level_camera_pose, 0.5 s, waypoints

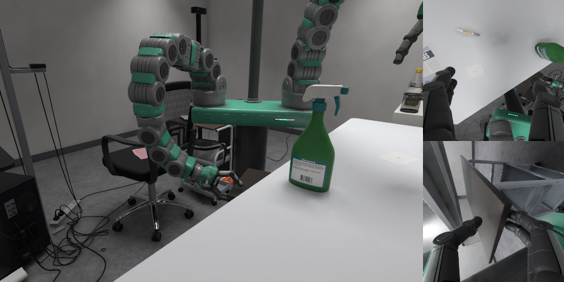R 92 484 847, 90 43 -6, -42 90 3, 39, tips 0 -29 146, 12 28 147, -12 27 147. L 539 10 671, 0 100 0, -99 0 -10, 126, tips 0 75 145, 12 -74 147, -12 -74 147. Camera 1097, 0 32 95, 100 0 0
R523621462590543494458590503039t500500500i500500500m500500500 L635502418500600500401500490126t500500500i500500500m500500500

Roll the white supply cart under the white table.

R503612465590543494457590503059t500490500i500510500m500510500
